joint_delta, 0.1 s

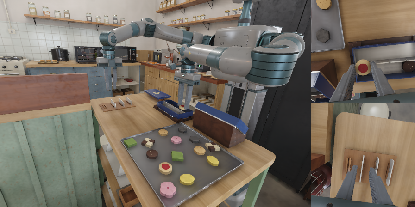R joints 106 27 -124 66 114 -72 119, 754 -267 112, 0 0 -100, -100 -4 0, 30. L joints 81 24 -86 121 82 -95 102, 469 48 73, 1 1 -100, 9 -100 -1, 38. Torso joints 680. Base. Camera 950 603 345, -47 -81 -35, -87 48 5

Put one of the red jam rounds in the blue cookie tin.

R500500500499500500500500 L489480493529488501526498 B500500500
